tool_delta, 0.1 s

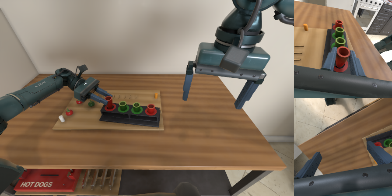R 154 209 244, 0 100 0, -97 0 25, 110. L -172 380 442, 89 36 -28, -29 -1 -96, 30. Base. Camera 482, 0 65 76, 100 0 0

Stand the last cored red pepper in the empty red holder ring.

R500500500 L484500506500500500498 B500500500
